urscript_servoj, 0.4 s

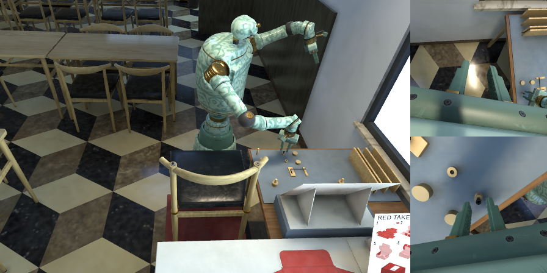R joints 67 25 -76 73 93 -99 -16, 538 -160 804, 0 0 -100, -100 -6 0, 26. L joints 121 48 -83 108 127 -125 -63, 518 246 1225, 49 13 -86, 27 -96 1, 32. Torso joints 329. Base. Camera 689 -1558 1976, -34 68 -65, 87 48 5
servoj([1.1609, 0.4378, -1.3249, 1.2787, 1.6300, -1.7210, -0.2876]) # right
rq_move(194) # right
servoj([2.1137, 0.8303, -1.4490, 1.8788, 2.2140, -2.1743, -1.1070]) # left
rq_move(180) # left
set_torso([0.329])
set_base([0.000, 0.000, 0.0000])

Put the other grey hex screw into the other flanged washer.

servoj([1.1431, 0.4220, -1.3289, 1.2479, 1.5968, -1.6931, -0.3084]) # right
rq_move(254) # right
set_base([0.000, 0.000, 0.0006])
